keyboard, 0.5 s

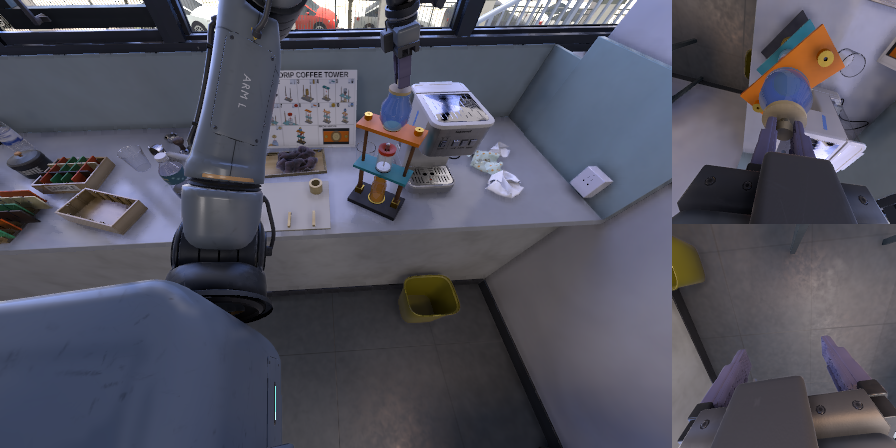R 407 771 -263, 0 100 0, 16 0 -99, 94. L 174 263 649, 24 97 4, -15 0 99, 21. Base. Head 81 55. Camera 1718, 0 82 58, 100 0 0

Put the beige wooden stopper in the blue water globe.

L> d1 r13 w1 x12
